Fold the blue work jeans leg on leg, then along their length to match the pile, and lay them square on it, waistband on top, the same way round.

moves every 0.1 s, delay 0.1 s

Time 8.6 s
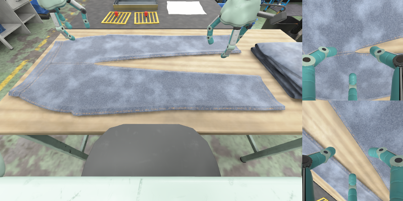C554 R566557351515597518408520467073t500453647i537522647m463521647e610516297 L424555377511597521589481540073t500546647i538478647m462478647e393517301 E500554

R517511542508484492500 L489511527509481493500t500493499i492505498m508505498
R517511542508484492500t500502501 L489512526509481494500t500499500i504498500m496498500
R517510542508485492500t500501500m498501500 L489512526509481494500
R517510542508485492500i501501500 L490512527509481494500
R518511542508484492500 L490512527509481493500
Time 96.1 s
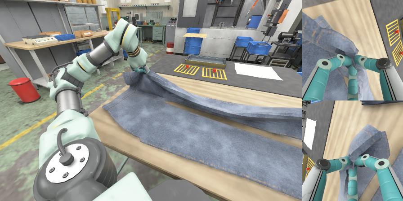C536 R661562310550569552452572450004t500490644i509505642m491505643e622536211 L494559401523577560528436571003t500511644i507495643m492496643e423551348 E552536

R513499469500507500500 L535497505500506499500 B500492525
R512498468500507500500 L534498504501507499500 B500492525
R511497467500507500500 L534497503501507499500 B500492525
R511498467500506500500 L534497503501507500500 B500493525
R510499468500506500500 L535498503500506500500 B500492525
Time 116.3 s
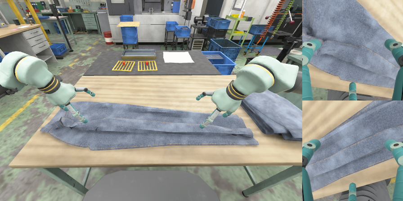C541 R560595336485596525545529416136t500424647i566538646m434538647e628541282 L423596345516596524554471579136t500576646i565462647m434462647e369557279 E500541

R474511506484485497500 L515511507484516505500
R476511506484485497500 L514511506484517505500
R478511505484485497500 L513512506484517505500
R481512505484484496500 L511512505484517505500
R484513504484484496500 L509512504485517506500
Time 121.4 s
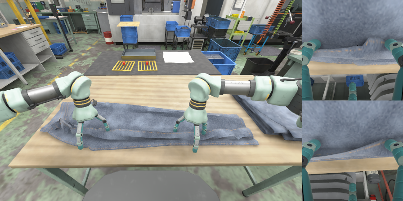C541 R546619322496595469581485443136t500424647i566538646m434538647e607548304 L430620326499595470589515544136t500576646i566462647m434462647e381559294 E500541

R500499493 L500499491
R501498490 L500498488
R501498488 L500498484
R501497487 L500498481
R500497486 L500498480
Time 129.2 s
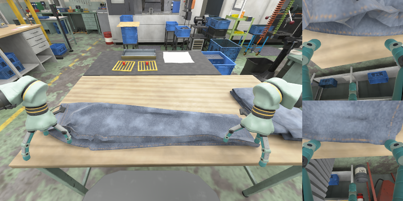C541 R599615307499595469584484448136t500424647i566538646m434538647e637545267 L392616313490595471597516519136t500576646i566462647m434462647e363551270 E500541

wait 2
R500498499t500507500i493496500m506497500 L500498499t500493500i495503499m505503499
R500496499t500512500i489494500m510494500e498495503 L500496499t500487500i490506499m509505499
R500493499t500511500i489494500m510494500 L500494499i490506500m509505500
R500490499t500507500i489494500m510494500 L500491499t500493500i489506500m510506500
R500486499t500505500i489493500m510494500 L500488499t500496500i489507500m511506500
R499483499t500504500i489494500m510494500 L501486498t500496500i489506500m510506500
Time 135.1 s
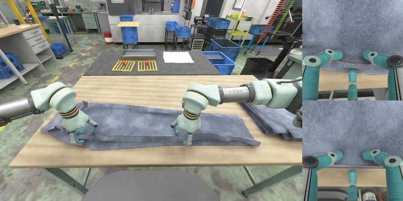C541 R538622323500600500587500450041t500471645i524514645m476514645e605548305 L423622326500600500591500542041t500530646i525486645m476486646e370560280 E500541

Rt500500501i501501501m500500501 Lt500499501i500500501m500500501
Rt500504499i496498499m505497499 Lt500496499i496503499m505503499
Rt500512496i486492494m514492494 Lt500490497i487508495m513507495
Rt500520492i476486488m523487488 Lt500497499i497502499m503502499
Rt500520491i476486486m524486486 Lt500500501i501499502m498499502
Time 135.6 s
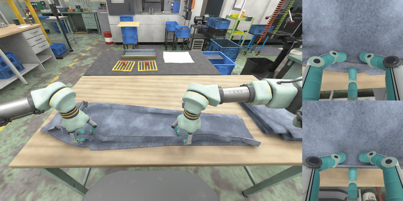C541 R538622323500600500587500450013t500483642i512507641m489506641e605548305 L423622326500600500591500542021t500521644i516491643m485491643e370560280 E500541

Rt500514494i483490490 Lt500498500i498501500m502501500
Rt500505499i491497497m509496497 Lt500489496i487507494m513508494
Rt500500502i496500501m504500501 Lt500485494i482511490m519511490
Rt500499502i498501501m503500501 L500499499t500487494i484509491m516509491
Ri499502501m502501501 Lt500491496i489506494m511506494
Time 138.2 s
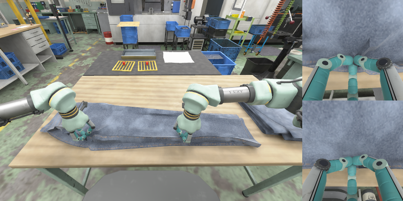C541 R538622323500600500587500450000t500492643i507502643m492503643e605548305 L423622326500600500591500542001t500511643i507497642m494497642e369560280 E500541

R500499493 L500496489
R500499491 L499496487
R501499490 L499495486
R501499490 L499496486
R501500491 L500496486502500500500
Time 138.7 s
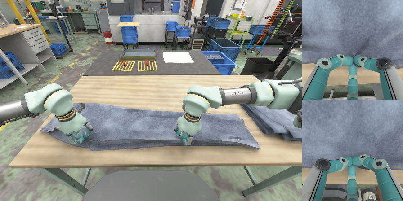C541 R538622320500600500587500450000t500492643i507502643m492503643e605548305 L423621321500600501591500542001t500511643i507497642m494497642e368559278 E500541

R500500491 L500497486504500500500
R500499491 L500497487506500500500
R500499490 L500497487507500499500
R501498490 L499497487508500499500
R501499491 L500497487508500499500
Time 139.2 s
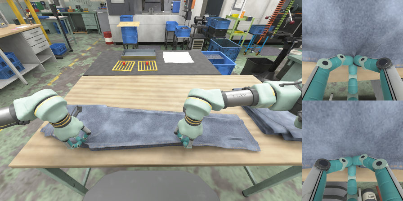C541 R538622316500600500587500450000t500492643i507502643m492503643e606549304 L422620316500600509591496542001t500511643i507497642m494497642e364559271 E500541

R501499491 L500498489507500499500
R500499492 L500498490506500500500
L500498493504500500500
R500499496 L500498495503500500500
R501499497
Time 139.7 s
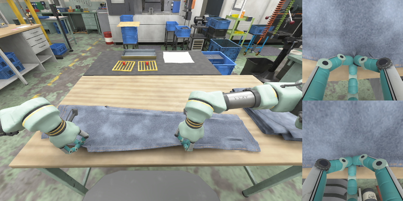C541 R538622314500600500587500450000t500492643i507502643m492503643e606549304 L422620313501599517591492542001t500511643i507497642m494497642e362559266 E500541

hold
L501499498
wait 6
L501498499
hold
hold
R500498499t500512493i481492487m520490486 L501498499t500486492i482510487m518510486
Rt500491501i502504499m499502499 Lt500501498i498500497m501500497
R500497500t500470504i527518504m474517504 L501497499t500520503i518489504m481488504
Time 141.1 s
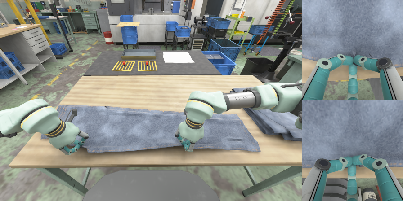C541 R538622314500600500587500450002t500491643i508502643m491503643e607549304 L422620313501598517590492542001t500512643i507497642m493497642e362559266 E500541

Rt500464505i532522505m467521504 L501497500t500526503i526484504m474484504
R501497501t500468502i534521503m467520502 Lt500524503i526485504m474484504
Rt500482500i519511500m482511500 L501498501t500511501i514491502m486492502
R501497501
L501498500i501499500
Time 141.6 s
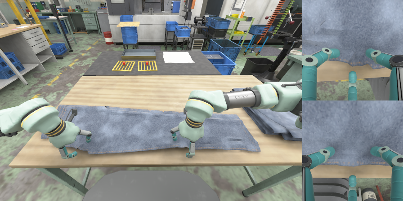C541 R538621314500600500587500450084t500450647i544525647m457525647e607549304 L423619313501598517590492542060t500538647i533481647m467481647e362559266 E500541

R501497500 L500497500
R501497500 L500497500t500504500i503498500m497498500
R500496500 L500496500t500510500i509495500m492495500
R500495500 L501496500i508496500
R500492499 L501493500
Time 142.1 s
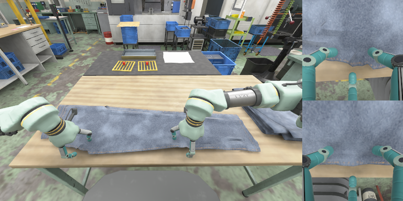C541 R538620315500600500587500450086t500449647i544526647m456526647e607548304 L422619314501598517590492542075t500546647i539477647m461477647e362559267 E500541

R501488499 L501490499
R502483499 L500486499
R502479499 L500482499
R502475499 L499479499
R503473498 L499477498
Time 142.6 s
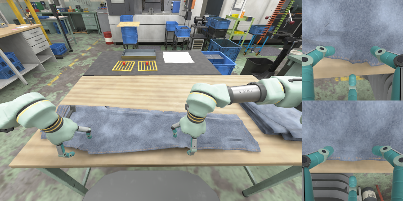C541 R539615315500600500587500450086t500449647i544525647m456526647e607545304 L422614314501598518590492542079t500548647i541476646m459476647e362558267 E500541

R504476499500499500500 L498476499
R505480499500498500500 L498476499
R509485500501495501500 L497476500500499500500
R513487501501493503500 L496477500499497500500
R519489502501490504500 L494478501498496500500
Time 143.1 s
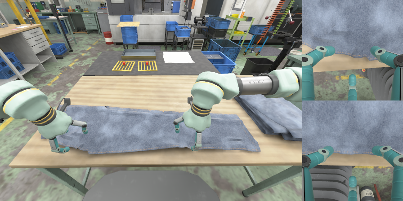C541 R541607315499600500588501453086t500449647i544525647m456526647e609539301 L421605314501598517590491542079t500548647i541476646m459476647e362554266 E500541

R524490504501489504500 L493479503498495500500
R530492506501489503500 L490479505498495499500
R535492508501490503500 L487480508498494499500
R541492509501490503500 L483480510498494499500
R545493510501489503500 L481481511498494500500
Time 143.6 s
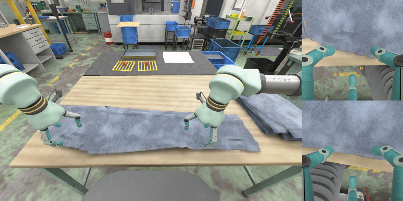C541 R553603318493600501595507468086t500449647i544525647m456526647e622538289 L416596317501599514586492550079t500548647i541476646m459476647e361550265 E500541

R551494511501489504500 L479481513498494500500
R555494513501489504500 L477482515499494500500
R560495514501490503500 L474483517499494500500
R564495515501489503500e521503466 L472484518498495500500
R567496516501489503500e518501468 L470485518498495500500
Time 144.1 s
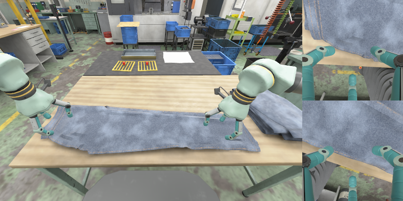C541 R576601324488599501598512483086t500449647i544525647m456526647e633540274 L406589323500599512582493557079t500548647i541476646m459476647e361548265 E500541

R568497516501490503500 L470486518498495500500
R564497515501491502500 L472488518499495500500
R558498513501492502500 L475489516499496500500
R549498511501493502500 L479491514499496500500
R540499509501494501500 L482493510
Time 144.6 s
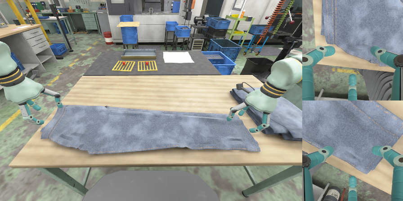C541 R601600330483599500598517496086t500449647i544525647m456526647e638541264 L395584331500600509578494563079t500548647i541476646m459476647e362545266 E500541

R528498506 L487495507500498500500
R519498504 L491497504
R510498502500499500500 L495497502
hold
hold
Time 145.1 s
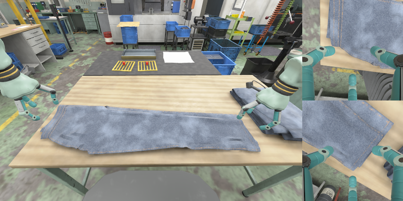C541 R609600332482598500598518500086t500449647i544525647m456526647e638542264 L391583333500600509577494564079t500548647i541476646m459476647e362545267 E500541

L500499499
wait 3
L500499499
hold
L499499499
hold
hold
L500499499
hold
hold
R499499499t500508500i493496500m507496500 L504499500500499500500t500491500i493504500m507504500
R497499500500499500500t500512500i489494500m510494500 L508500502500498500500t500488500i490506500m510506500
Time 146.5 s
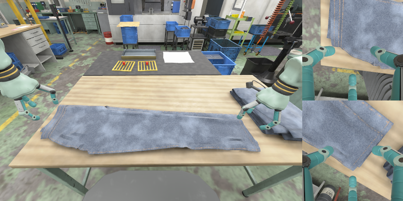C541 R609600332483598500598517500083t500451647i543525647m457525647e638541264 L391584333500600509577494564076t500546647i540477646m460477647e362545267 E500541

R494499502501498499500t500512500m510494500 L516502506499496500500t500488500i490506500m510506500
R491499505501496498500t500511500i490494500m510494500 L524504510499494500500t500497500i496502500m504503499
R487500507501495498500t500504499i495497499m505497499 L534506514499492500500t500488497i486508496m515509495
R484501509500494498500t500513496i484491495m516491495 L542508517499490499500t500497499i498501499m503502499
R481502510501493497500t500501500i499500500m501499500 L551511521499487499500t500489497i487507496m513507496
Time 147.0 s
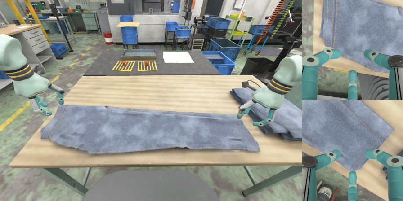C541 R606600334484599500599516504055t500465646i531518646m470518646e637541266 L400585337500600508572495570045t500531646i527485645m474485645e365545272 E500541

R479503511501492497500t500509498i490494497m511494497 L557514523499485499500t500503501i503498502m496497502
R478504512501491496500t500496502i504502502m496502502 L560516524498484499500
R478505512501490496500t500497501 L559517523498484499500
R479506511501490496500m494503502 L556518522498484499500t500502501
R480508510501491496500 L552518521499483499500
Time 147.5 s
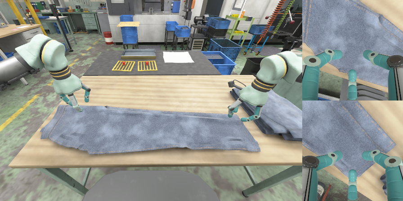C541 R597603340490600499598510518048t500468646i528516646m473516646e631539275 L425593347499600505553496585049t500533646i528484646m472483646e380549293 E500541

R482509509501491496500 L548519519499483499500
R483509509501491496500 L545520517499483499500
R484510508501490497500 L541521515499484499500
R485510507501490497500 L538522513499484499500
R487511506501490496500 L534522512499484500500
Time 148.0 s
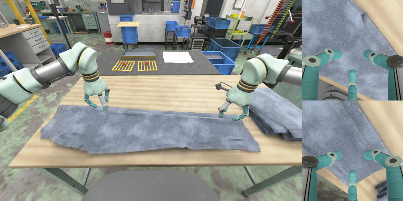C541 R590607344496600499595505531049t500467646i528516646m472516646e627539282 L444601355499600502531498595049t500533647i528484646m472483646e394555305 E500541

R488511505501491496500 L530522510498484500500
R490513504501493497500 L526523508499487500500
R491515503501495498500 L523523506499491499500
R492517503 L521525505500495499500
R493519502 L518526505
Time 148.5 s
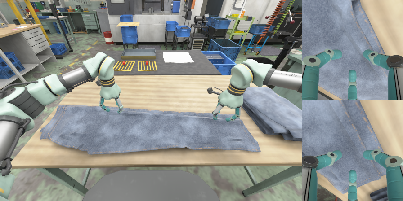C541 R586613346500600500592500540049t500467646i528516646m472516646e623541287 L455611358499600500515500599049t500533647i528484646m472483646e404562311 E500541

R494520502 L515525503
R496519501 L511523502
R497516500 L507519501
R497513500 L505515500e508515501
R498509500 L503510499
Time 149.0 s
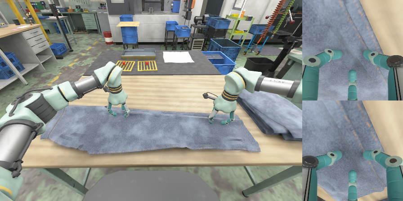C541 R585621347500600500592500540049t500467646i528516646m472516646e622545289 L460621360499600500514500599049t500533647i528484646m472483646e408568312 E500541

R498505500 L502506499
R499502499 L500503499
hold
hold
hold
hold
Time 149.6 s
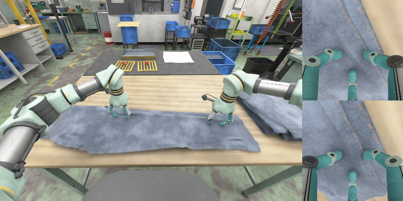C541 R584623347500600500591500540050t500467646i528516646m472516646e622546289 L461623360500600500514500599049t500533647i528484646m472483646e409570312 E500541

hold
L498499499
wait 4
R498499499
L500500500
hold
R499499501 L500500501
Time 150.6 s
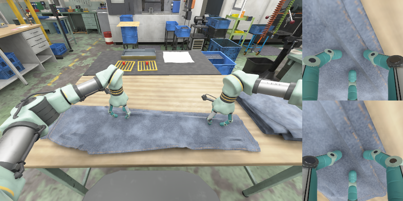C541 R584623347500600500591500540050t500467646i528516646m471516646e622546290 L460623360500600500514500599049t500533647i528484646m472483646e409570312 E500541

R500499502 L499499502
R500499503 L499499503m499501500
R499499504 L499499505
R499499506 L500499506i501500500
R500499507m501501500 L500499507
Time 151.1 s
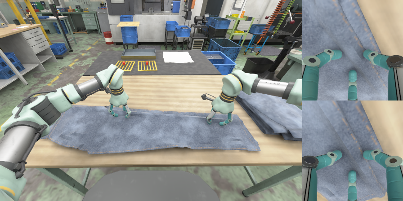C541 R584623349500600500591500540050t500467646i528516646m471516646e621547291 L460623362500600500514500599050t500533647i528483646m471483646e410570313 E500541

R500499507 L500499506
R500498505 L500499504
L500499502i500501500
hold
Rt500500501 Lm500500501
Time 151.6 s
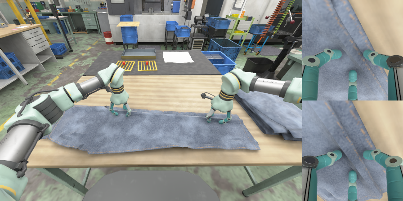C541 R584623351500600500592500540050t500467647i528516646m471517646e620547292 L461623364500600500514500599050t500533647i529483647m471483647e412569313 E500541

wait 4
Rt500503499 Lt500499500m502502499
R499499500t500505498i496498499m505498499 Lt500497499i497502499m504503498
Rt500513496i486492496m515492495 L499499500t500491498i489506497m512507496
R499499501t500521492i476486489m525486488 L499499501t500495500i496502500m504502500
Rt500524489i472484484m529483483 Lt500497501i498501501m502501501
R500498500t500519491i478488487m521487487 L500498501t500498501i499501502m500500502
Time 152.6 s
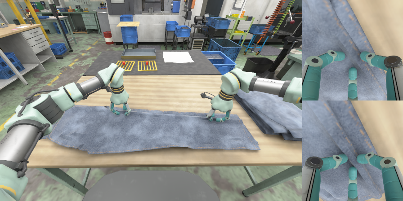C541 R584623351500600500591500540003t500488639i507504637m493504637e620547292 L461623364500600500514500599037t500527646i523486646m478487646e412569313 E500541

R500498500t500512496i487493494m512493495 Lt500496501i497502501m503502501
R500498500 L500498501t500495500i496502500
R499498501t500511496i486493493m513493494 Lt500495500i495503500m504503500
R499498501t500513495i485493493m514493494 L499499501t500495500i495503500m505503500
Rt500509498i490496497m509496498 L499499501t500495500i495503500m505503500
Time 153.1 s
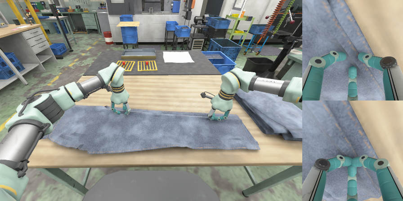C541 R584623352500600500591500540000t500492642i506502640m495502639e619547292 L461623365500600500514500599026t500520647i519489647m482490647e412569314 E500541

R500498500t500507499i493498499m506498500 Lt500495500i495503500m505503500
R500498500t500509497i491496497m508496497 L500499501t500496498i494504497m506503497
R500498501t500516490i482491488m518491488 Lt500488494i485509491m515509491
Rt500521486i477487481m523487482 L500498501t500496500i496503500m504503500
Ri477487481 Lt500500502m500500502
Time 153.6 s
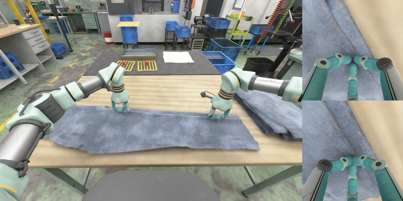C541 R585623353500600500591500540000t500493644i506502643m495503642e619547293 L461623366500600500514500599001t500509643i507496643m493496643e413569314 E500541

R499498500 L500498501t500501503i502498504m498499504
Lt500497501i498501501m502501501
Lt500496500i496502500
Lt500495500m504502500
Lt500495500i496502500m504502500
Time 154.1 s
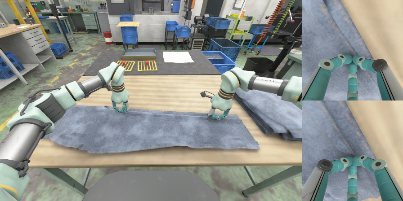C541 R585623353500600500591500540000t500493644i505502643m495502642e619546293 L461623366500600500514500599001t500508647i507496647m492496647e413569314 E500541

Lt500495500i496503500m505503500
Lt500494499i495503499m506503499
R499498500 L499498499t500493499i494504499m507504499
R499497501 L499497500t500492496i491506495m509506495
R500496502 L499496501t500481489i478513485m522513484
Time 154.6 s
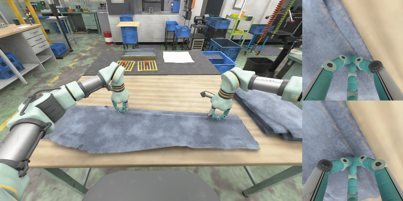C541 R585623353500600500591500540000t500493644i505502643m495502642e619546293 L461623367500600500514500599000t500506649i506496649m494496649e413568314 E500541

R500494503 L500494502t500472481i468519472m532520471
R500492504 L500493503t500470480i466520469m534521468
R499491504 L500492503t500471480i466520469
R499492504 L500492503
R499493503 L499493502
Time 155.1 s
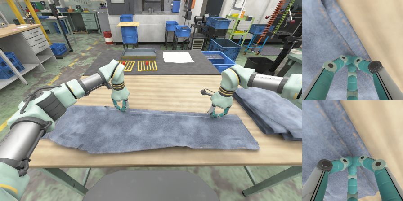C541 R585620355500600500591500540000t500493644i505502643m495502642e617545294 L461620368500600500514500599000t500504648i505496648m495496648e415567315 E500541

R500495502t500500502i502502504m498502504 L499495502
hold
Rt500502501i500501503m499501503
R499498499t500505500i497499501m502499501 Lt500500498i499502498m501502498
Ri496498500m503498501 Lt500501499i499501499m501501499
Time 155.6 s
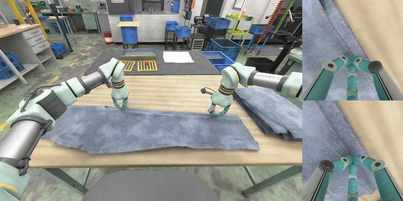C541 R585620356500600500591500540001t500492647i508504647m493504646e617545294 L461620369500600500514500599000t500504648i505496648m495496648e415566315 E500541

Rt500505498i494497497m505497498 Lm501501498
Rt500506497i493496496m506496497 Lt500496498i495503497m505503497
Ri494496497 Lt500495497i494503496m506503496
Rt500506497i493496497 Li493503496m507503496
Lt500495497
Lm507504496
R499499497i494496496 L499499497
R499499495 L499500495
R499500491 L499501492
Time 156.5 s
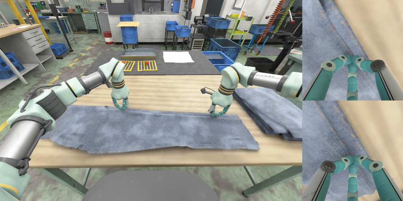C541 R585620355500600500591500540000t500493648i506504648m494504647e617545294 L461620368500600500514500599000t500507647i506496648m494496648e415566315 E500541

R499501489 L499502491
R499502490 L499503491m506504497
R499503492 L499504493
R499505495t500510495i489494494m510494494 L499506495i494504497
R499507496t500520489i477487484m522487484 L499507497t500492498i492505496m508505496
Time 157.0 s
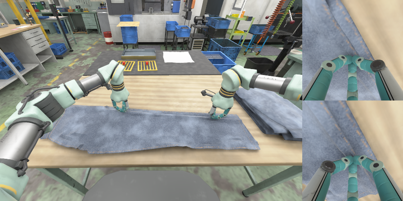C541 R585621352500600500592500540000t500493648i506504647m494504647e619545293 L461621366500600500514500599000t500507647i506496648m493496648e413567314 E500541

R499507497t500527481i468481472m531482472 L499506498t500484493i481511488m519511488
R500505498t500527481i469481471 L499505498t500475485i471517476m530517476
R500502499 Lt500471480i467520470m534520469
hold
R499500499 Li467521470m534521470
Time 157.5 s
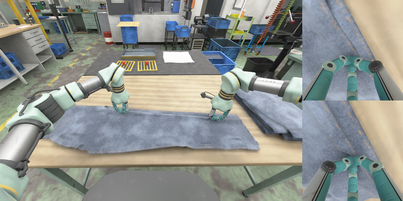C541 R585623352500600500591500540000t500495647i505504647m495504647e619547292 L461623366500600500514500599000t500504647i505496648m495496648e413569314 E500541

Lt500472481
L500500499
hold
Lm534520469
R500499500 L499500500
R500499501i469481472 L499500501
R500499503 L500500503
R500499505 L500500505m534521469
R500499507 L500500506
